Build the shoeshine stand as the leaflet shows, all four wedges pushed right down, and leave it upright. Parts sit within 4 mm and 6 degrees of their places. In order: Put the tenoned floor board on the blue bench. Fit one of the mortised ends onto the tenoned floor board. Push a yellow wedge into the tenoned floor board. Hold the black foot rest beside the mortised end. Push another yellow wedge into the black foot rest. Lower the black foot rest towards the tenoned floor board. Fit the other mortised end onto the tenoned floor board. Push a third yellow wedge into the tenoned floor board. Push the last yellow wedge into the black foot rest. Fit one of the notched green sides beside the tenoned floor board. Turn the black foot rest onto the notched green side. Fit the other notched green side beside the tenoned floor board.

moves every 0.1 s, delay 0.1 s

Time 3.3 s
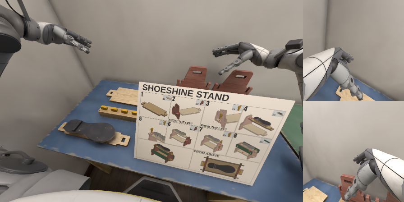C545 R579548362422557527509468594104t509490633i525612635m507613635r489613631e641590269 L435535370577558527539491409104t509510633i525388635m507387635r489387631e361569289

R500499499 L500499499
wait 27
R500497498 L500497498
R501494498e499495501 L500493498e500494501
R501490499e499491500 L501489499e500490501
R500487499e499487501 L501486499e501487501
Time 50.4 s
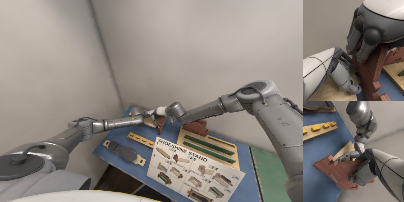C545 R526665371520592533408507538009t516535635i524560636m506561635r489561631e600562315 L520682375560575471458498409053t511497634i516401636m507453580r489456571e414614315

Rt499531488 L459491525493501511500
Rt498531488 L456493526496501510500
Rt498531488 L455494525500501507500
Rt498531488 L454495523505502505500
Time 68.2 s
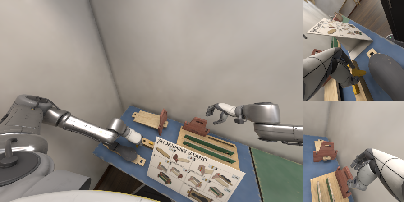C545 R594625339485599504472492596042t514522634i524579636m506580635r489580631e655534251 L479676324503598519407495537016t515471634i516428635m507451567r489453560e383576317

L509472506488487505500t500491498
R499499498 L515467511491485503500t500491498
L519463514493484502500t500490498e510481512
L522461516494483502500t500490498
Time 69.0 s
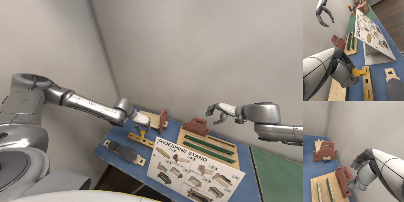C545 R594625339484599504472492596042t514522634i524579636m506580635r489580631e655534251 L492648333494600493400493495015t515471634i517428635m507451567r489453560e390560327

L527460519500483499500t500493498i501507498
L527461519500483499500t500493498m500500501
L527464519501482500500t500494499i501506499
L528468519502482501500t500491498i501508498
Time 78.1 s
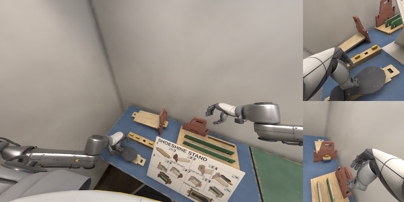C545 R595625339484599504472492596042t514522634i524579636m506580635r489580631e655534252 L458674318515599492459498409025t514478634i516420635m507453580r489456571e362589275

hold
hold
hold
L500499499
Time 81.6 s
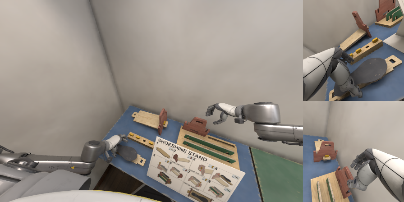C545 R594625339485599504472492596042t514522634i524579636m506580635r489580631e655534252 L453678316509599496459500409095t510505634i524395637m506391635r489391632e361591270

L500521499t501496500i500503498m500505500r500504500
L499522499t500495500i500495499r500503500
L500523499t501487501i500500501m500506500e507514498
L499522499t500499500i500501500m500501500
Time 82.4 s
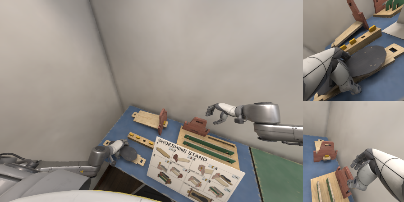C545 R594625339485599504472492596042t514522634i524579636m506580635r489580631e655534252 L453696316509599496459500409080t511497634i524400636m506400635r489400632e367603267

L500500499
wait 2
Rt500498501i500504501m500497499
Rt498490502i498513502m499483489r500491497
Rt496480502i495523501m499473472r499474481 Lm500500501
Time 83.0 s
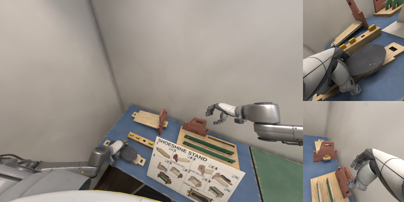C545 R595625339485599504472492596043t514520634i524582636m506578634r489580631e655534252 L453697316509599496459500409081t511497634i524400636m506400635r489400632e367603266

Rt496475500i493523499m500472456r500463454
Rt497479497i494519496m500485459r501474448
Ri498511497m501495476r501491463
Ri498505498m501500490r501499487
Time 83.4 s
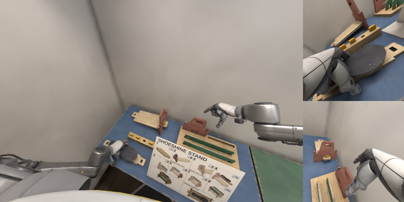C545 R594625339485599504472492596065t510496634i518607636m505547591r489543588e655534252 L453697316509599496459500409081t511497634i524400636m506400636r489400632e367603266

Rr500501495
Rt500499500
Lm501500500
hold
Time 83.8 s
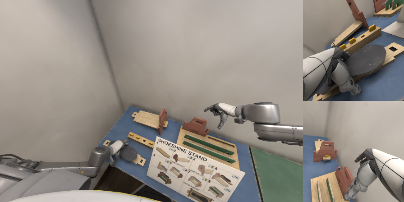C545 R595625339485599504472492596073t509490633i516612634m506547581r489543572e655534252 L453697316509599496459501409081t511497634i524400636m506400636r489400632e367603266

hold
hold
hold
hold
hold
hold
Lm500499500
hold
hold
Lm499500500
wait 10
Lm500499500
Rt500501500i500495501 Lt500499500m500501500
Rt501504501i500491502 Lt501496500i500504500m500505500r500504500
Rt501507501i500488501 Lt501492500i500507500m500508500r500507500
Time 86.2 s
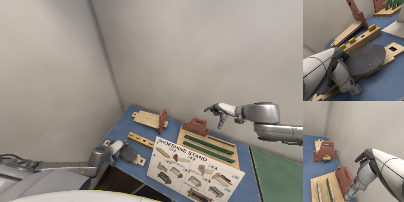C545 R594625339485599504472492596073t509490633i516611634m506547581r489543571e655534252 L453697316509599496459500409081t511497634i524400636m506400635r489400632e367603266

Rt501509500i500488500 Lt502490500i500510500m500511500r500510500
Rt502510500i500489500 Lt502489500i500510500m500512500r500510500
Rt502510500i500490500 Lt502489500i500511500m500512500r500511500
Rt502510500i500490500 Lt502490500i500511500m500510500r500510500
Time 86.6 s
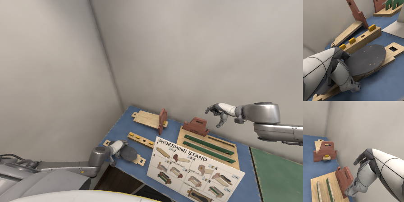C545 R594625339485599504472492596054t510501634i516595635m506547581r489543571e655534252 L453697316509599496459500409060t512487634i524411636m506411635r489410632e367603266

Rt502510500i500490500 Lt500493500i500503500m500501500r500501499
Rt502511500i500489500 Lt501480497i500508499m500503499r500503499
Rt502510500i500489500 Lt503468493i499513497m500505498r500504499
Rt502510500i500489500 Lt502469493i499515497m500507498r500504500
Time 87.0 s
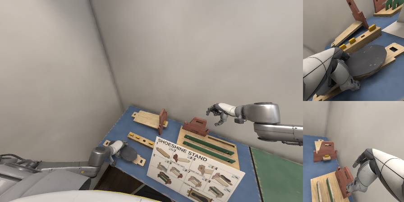C545 R594625339485599504472492596036t512513634i516582636m506547581r489543571e655534252 L453697316509599496459500409054t513485634i525415636m506414635r489414631e367603266

Rt501508500i500495500 Lt503467492i499519496m500511498
Rt501508500i500495500 Lt503468492m500512498
Rt502508500 Lt503468492
Rt500503499i501492498m500500499 Lt503468492r500505499
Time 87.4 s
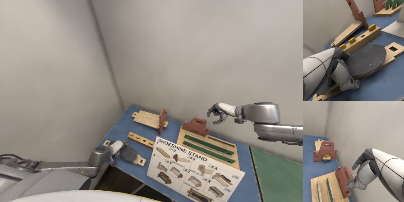C545 R595625339485599504472492596020t514524634i517573636m506547581r489543571e655534252 L453697316509599496459500409052t513483634i525415635m507415635r489414632e367603267

Rt500499500i500499500 Lt503468492
Rt500501500 Lt503468492m500511498
Rm500500501 Lt503467492
Rt500501500i499500500 Lt503467492
Rt501509498i501490497m500500499r500500498 Lt503467492
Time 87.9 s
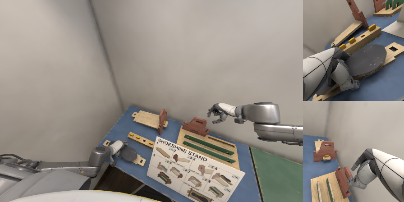C545 R594625339485599504472492596014t515529634i517571636m507547580r489543571e655534252 L453697316509600496459500409052t513483634i525415635m507415635r489415631e367603267

Rt500500501i499500500m500501500r501500500 Lt503467492
Rt500499500i500501500m500501500 Lt503467492
R499499499t499498501i499505501m500500501r500500501 Lt503467492
R492502503500503501500 Lt503467492
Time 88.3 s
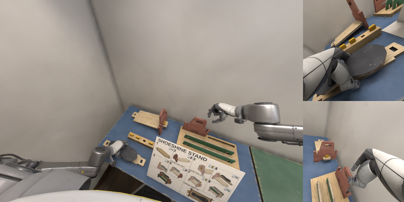C545 R595625339485599504472492596012t515530634i517569635m507548580r490543571e655534252 L453697316509600496459500409052t513483634i525415635m507415635r489415631e367603267

R483505507500507502500 Lt503467492
R472509512499511502500 Lt503467492
R463512517498514503500e489524538 Lt503467492r500504500
R457514520498516504500e484527545 Lt503467492
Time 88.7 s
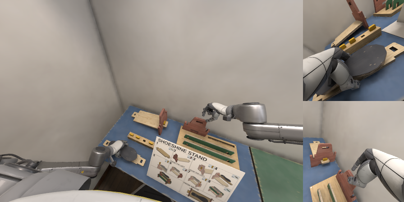C545 R585628344482598505484492598012t515531634i516570635m507547581r489543571e654539258 L453697316509600496459500409052t513483634i525415635m507415635r489415631e367603267

R456514521498517504500e481530546 Lt503467492
R455514520498517504500e475532547 Lt503467492
R456514519499517504500e471529546 Lt503467492
R456514520500518504500 Lt503467492
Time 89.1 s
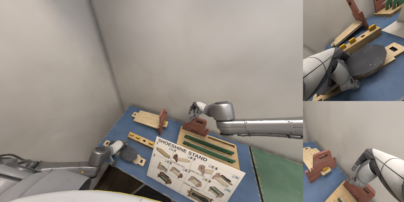C545 R564635354476597506512497599012t515531634i516570635m507547581r489543571e643554282 L453696316509600496459500409052t513483634i525415635m507415635r489414631e367603266

R455514520500517504500 L500499499t503467492m499510498
R455515520499517504500e459532539 L500491499t503467492i498518497
R456516519500516504500e456529536 L500481499t503467492
R462517516501512503500 L501470500t503467492
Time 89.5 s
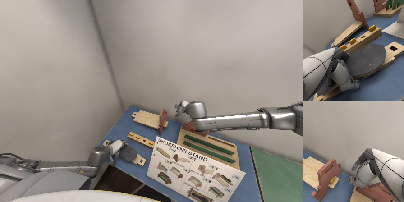C545 R545642363472595511537500593012t515531634i516570635m507547581r489543571e627567298 L453693315509599496459500409052t513483634i524415635m506415635r489414632e366601267

R471519512501506501500 L503464502t503467492
R479517508 L515466512t503467492
R485514505500501500500 L528472525499500499500t502467492e510498536
R492509503 L535478533t502467492e518505544
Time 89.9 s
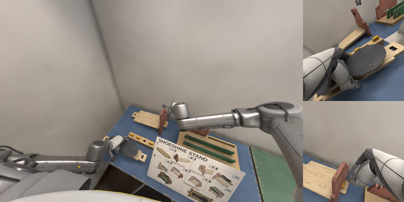C545 R535650368472595513542500591012t515531634i516570635m507547581r489543571e616576304 L459680321510599496459500409052t513483634i524415635m506415635r489415632e366596276

L536481537t502467492e522507543
L533483539499501499500t502467492e522505540
L528483542499501497500t502467492e521499538
R500499498 L517485545499500496500t502467492e515492533
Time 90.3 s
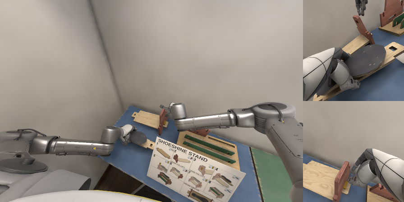C545 R533651368472595513542500591012t515531634i516570635m507547581r489543571e615576304 L471674336511599493458499409052t513483634i524415635m506415635r489415632e373598288

L505487550499500494500t502467492e509484528
L497489552498500493500t502467492
L495489553498500493500t502467492
L496489553499500494500t502467492r501505499
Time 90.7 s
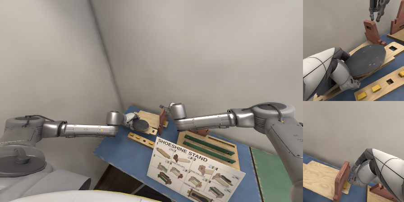C545 R533651368472595513542500591012t515531634i516570635m507547581r489543571e615576304 L474670358520597490458499409052t513483634i524415635m506415635r489415632e378593301

L498488553499499494500t502467492
L500488552498499494500t502467492
L502488551498500495500t502467492
L505490545499500496500t502467492e525480533
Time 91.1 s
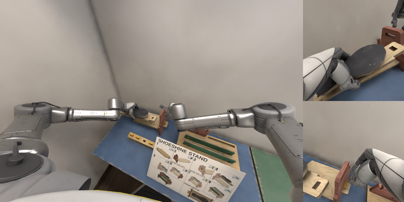C545 R533651368472595513542500591012t515531634i516570635m507547581r489543571e615576304 L474666381529595486458500409052t513483634i524415635m506415635r489415631e383585312

L509494536499499496500t502467492e526485529
L513500518t502467492
L514504502t502467492
L510504494t502467492m500511498
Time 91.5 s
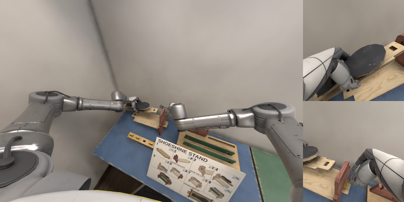C545 R533651368472595513542500591012t515531634i516570635m507547581r489543571e614576303 L478666393534593484458500409052t513483634i524415635m506415635r489415631e392579323

Lt501467492
L501498498501500500500t501467492r500504500
Lt501467492
Lt501467492
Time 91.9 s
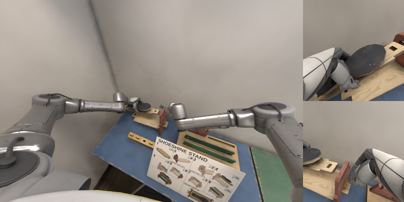C545 R533651368472595513542500591012t515531634i516570635m507547581r489543571e615576304 L480667393533593485458500409052t513483634i524415635m506415635r489415632e393582323

Lt501467492
R502499498 L501497497t501467492r500505499
R503499498 L502497497t501468492
Lt501468492
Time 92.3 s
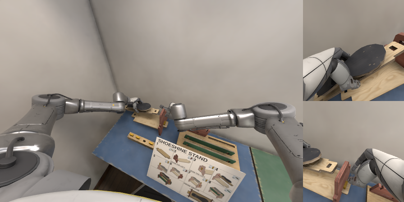C545 R534651368472595513542500591012t515531634i516570635m507547581r489543571e615576303 L480667392533593485458501409052t513483634i524415635m506415635r489415632e393582322

Lt501467492
Lt501467492
Lt501467492
Lt501467492
Lt501468492
L501497498t501468492
R500499498 L505497496t501468492
L509497494500500501500t501468492i500517497
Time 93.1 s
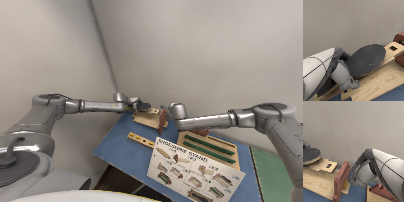C545 R534651368472595513542500591012t515531634i516570635m507547581r489543571e615576303 L480667392534593485458501409052t513483634i524415635m506415635r489415631e393582322

R499499499 L512497493t501468492
L512497493501501502500t501468492
L511497493t501468492
L511497494t501468492r500504500
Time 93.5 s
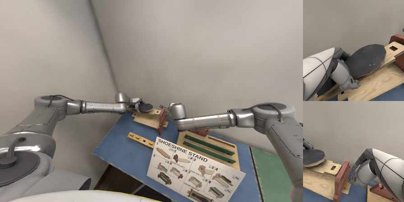C545 R533651368472595513542500591012t515531634i516570635m507547581r489543571e615577304 L484666390532594485458500409052t513483634i525415635m506415635r489415631e394584322

L510498494t501469492
L509498495t501469492m500510497
L505499496t501469492
L502501497t501469492
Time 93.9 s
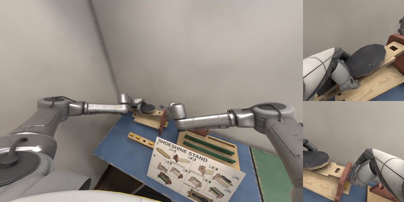C545 R533651368472595513542500591012t515531634i516570635m507547581r489543571e615577304 L488666389531594485457500410052t513483634i525415635m506415635r489415632e396587322

L501502498t501468492
L501501499t501468492
L501496498501500502500t501468492i498517497
L501491498502500505500t501468492
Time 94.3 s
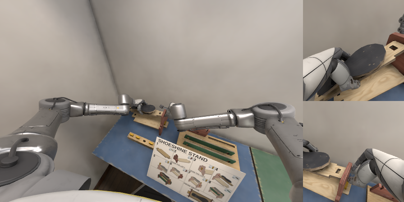C545 R533651368472595513542500591012t515531634i516570635m507547581r489543571e615577304 L489668388531594485457500410052t513483634i525415635m507415635r489414632e396588322

L501487498504500506500t501468492
L501487498504500506500t501468492r500505499
L501489498502500505500t501468492
L501491499500500505500t501468492i499518497
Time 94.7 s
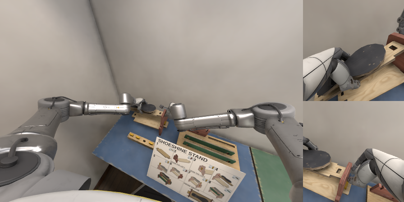C545 R533651368472595513542500591012t515531634i516570635m507547581r489543571e615577304 L489664388524596490458501409052t513483634i524415635m506415635r489415632e396587322

L502492498501501504500t501468492
L503492498502500503500t501468492
L504492497502500503500t501468492
L505491496502500503500t501468492
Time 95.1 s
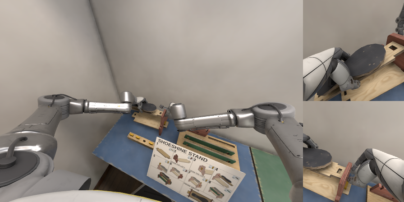C545 R533651368472595513542500591012t515531634i516570635m507547581r489543571e614577304 L489661388519598491458500409052t513483634i524415635m506415635r489415632e397585324

L505492496502500503500t501468492
L506493496501500503500t501468492
L504495497t501468492
Lt501468492
